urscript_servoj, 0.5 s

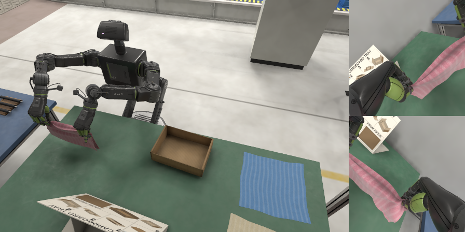R joints 113 25 -93 72 82 -69 38, 635 -101 175, 8 1 -100, 98 20 8, 0, tips 15 39 125, 22 50 125, 4 48 126, -13 47 122, -28 49 109. L joints 105 29 -79 75 71 -79 40, 629 132 173, 8 -1 -100, -99 11 -8, 0, tips 16 -31 123, 21 -45 124, 4 -44 124, -12 -47 122, -28 -88 110. Torso joints 239. Base. Camera 1098 788 1014, -63 -25 -73, -35 94 -2
servoj([1.9691, 0.4436, -1.6201, 1.2543, 1.4355, -1.2077, 0.6665]) # right
rq_move(255) # right
set_thumb([0.015, 0.039, 0.125]) # right
set_index([0.022, 0.050, 0.125]) # right
set_middle([0.004, 0.048, 0.126]) # right
set_ring([-0.013, 0.047, 0.122]) # right
set_little([-0.028, 0.049, 0.109]) # right
servoj([1.8271, 0.5005, -1.3706, 1.3148, 1.2360, -1.3841, 0.7026]) # left
rq_move(255) # left
set_thumb([0.016, -0.031, 0.123]) # left
set_index([0.021, -0.045, 0.124]) # left
set_middle([0.004, -0.044, 0.124]) # left
set_ring([-0.012, -0.047, 0.122]) # left
set_little([-0.028, -0.088, 0.110]) # left
set_torso([0.239])
set_base([0.000, 0.000, 0.0000])

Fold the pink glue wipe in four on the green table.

servoj([1.9644, 0.4460, -1.6215, 1.2620, 1.4301, -1.2036, 0.6733]) # right
set_thumb([0.021, 0.081, 0.100]) # right
set_index([0.017, 0.024, 0.111]) # right
set_middle([0.005, 0.035, 0.118]) # right
servoj([1.8215, 0.5057, -1.3714, 1.3271, 1.2318, -1.3819, 0.7098]) # left
set_thumb([0.020, -0.068, 0.105]) # left
set_index([0.018, -0.025, 0.113]) # left
set_middle([0.005, -0.035, 0.119]) # left
set_ring([-0.012, -0.048, 0.122]) # left
set_little([-0.028, -0.089, 0.110]) # left
set_base([0.000, 0.000, 0.0001])
